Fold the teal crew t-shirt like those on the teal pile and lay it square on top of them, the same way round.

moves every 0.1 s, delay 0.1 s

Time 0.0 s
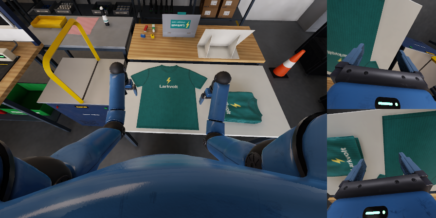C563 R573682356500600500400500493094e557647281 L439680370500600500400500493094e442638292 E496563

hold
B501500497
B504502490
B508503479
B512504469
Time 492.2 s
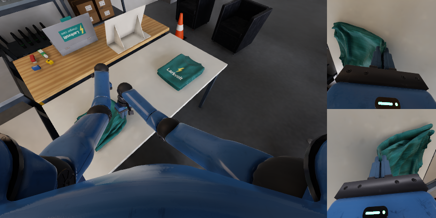C560 R432684341473594481433467434007e504621295 L393684378473594481568533566010e428623312 E500560

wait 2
R502495501502501499500 L502494501503499499500
R504490503505501497500 L504488503505500497500
R505487504507500496500 L505486504506500496500
R505486504507500496500 L505486504507500496500
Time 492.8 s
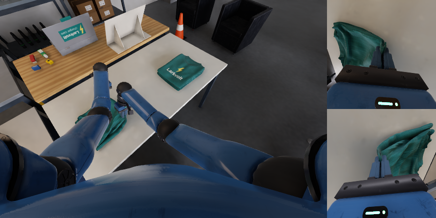C560 R433681342475596484432471433007e504622294 L394681379475596484568529568010e428624310 E500560

R505486504507501496500 L506486505507501496500
R506486504507501496500 L507486505507501496500
R507485505507500496500 L506485506507500496500
R507485506508500495500 L507484506507500495500
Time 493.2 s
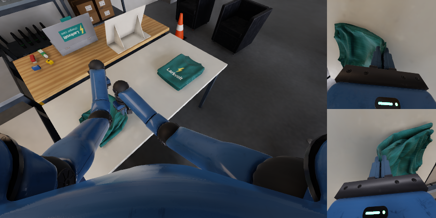C560 R436675344480598495430483431007e504625292 L397675381481598495570517569010e428628307 E500560

R506484506508500495500 L507484506508500495500
R507483505508500495500 L507484507508500495500
R508483506508500494500 L508483507508500494500
R508483507508500494500 L508482507508500494500
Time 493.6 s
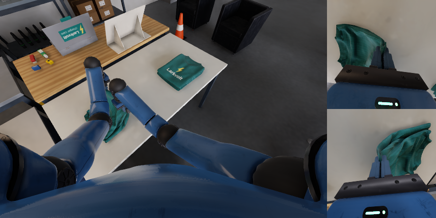C560 R439668347487599507429496430007e504626290 L400668384488599506571504570010e428629305 E500560

R508482507508500494500 L508482508507500494500
R509482507508500494500 L509482508507500493500
R509482508508500493500 L510481508507500493500
R510482508508500493500 L510481509507500493500
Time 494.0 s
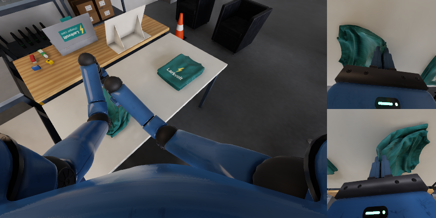C560 R442661350496598519429511430007e503625289 L403660388498598518570489570010e427629305 E500560

R510481508508500493500 L510481509508500492500
R510481508508500493500 L510481509508500492500
R511481508508500493500 L511481509508500492500
R512481509508500493500 L512480510508500492500
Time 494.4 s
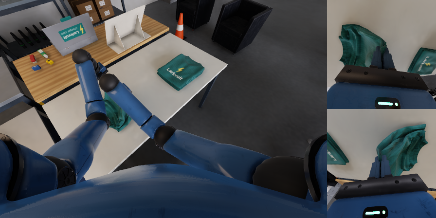C560 R447652354506595530431526433007e501624288 L408652392508596528568474568010e425629305 E500560

R512481510509500493500 L512481510507500492500
R512481509509500492500 L512481510507500493500
R513480509508500492500 L513480510508500493500
R513480510507499493500 L514480510508500492500
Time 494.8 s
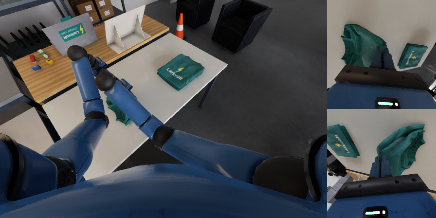C560 R452644358516589542435542437007e500624287 L413644396519590539565459564010e424628306 E500560

R513480510507499493500 L513480510508500492500
R513480510508500492500 L513480511508500492500
R513479509508501492500 L514479511507500492500
R513478509507501492500 L514478510507501493500
